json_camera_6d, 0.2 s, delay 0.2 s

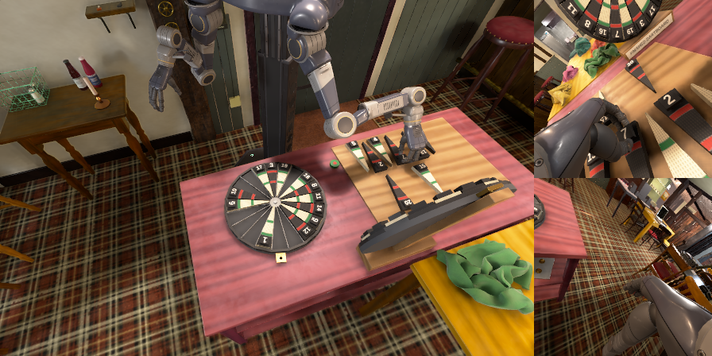R -402 -321 1100, 3 58 82, -50 72 -49, 96, tips 15 -12 123, 21 106 124, 4 106 125, -13 107 122, -28 104 102. L 556 -89 1081, 2 58 82, -27 -78 56, 21, tips 15 -30 124, 24 -66 125, 6 -67 125, -10 -40 64, -21 -40 57. Base. Camera 887, -3 -58 -82
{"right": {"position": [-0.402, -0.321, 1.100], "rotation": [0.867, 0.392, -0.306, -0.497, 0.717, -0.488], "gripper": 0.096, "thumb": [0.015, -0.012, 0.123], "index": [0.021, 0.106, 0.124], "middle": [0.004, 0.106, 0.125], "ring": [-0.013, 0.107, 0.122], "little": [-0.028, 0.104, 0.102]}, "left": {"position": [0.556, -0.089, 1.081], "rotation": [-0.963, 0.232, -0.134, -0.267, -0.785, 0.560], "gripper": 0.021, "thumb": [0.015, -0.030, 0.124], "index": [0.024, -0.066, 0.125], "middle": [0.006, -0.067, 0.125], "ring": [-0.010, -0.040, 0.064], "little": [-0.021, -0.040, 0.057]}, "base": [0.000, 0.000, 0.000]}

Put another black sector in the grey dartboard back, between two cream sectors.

{"right": {"position": [-0.402, -0.321, 1.100], "rotation": [0.867, 0.392, -0.306, -0.497, 0.718, -0.488], "gripper": 0.096, "thumb": [0.015, -0.012, 0.123], "index": [0.021, 0.106, 0.124], "middle": [0.004, 0.106, 0.125], "ring": [-0.013, 0.107, 0.122], "little": [-0.028, 0.104, 0.102]}, "left": {"position": [0.555, -0.097, 1.071], "rotation": [-0.964, 0.232, -0.134, -0.266, -0.784, 0.560], "gripper": 0.006, "thumb": [0.017, -0.051, 0.117], "index": [0.022, -0.054, 0.122], "middle": [0.005, -0.057, 0.121], "ring": [-0.010, -0.040, 0.060], "little": [-0.020, -0.041, 0.055]}, "base": [0.000, 0.000, 0.000]}
